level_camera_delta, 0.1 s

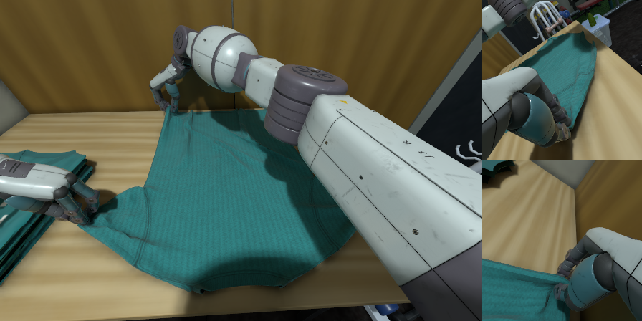R -270 382 682, 0 100 3, -98 0 19, 0, tips 23 51 151, 30 70 154, 6 67 153. L -351 383 222, 12 99 1, -98 12 -17, 0, tips 21 -47 154, 30 -65 156, 6 -66 155. Base. Head -3 44. Camera 430, 0 70 72, 100 0 0

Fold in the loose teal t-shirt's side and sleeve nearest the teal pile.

R500500500t500511496i499491497m501498499 L496498494500502498501t501483495i499513495m500504498 B500500500
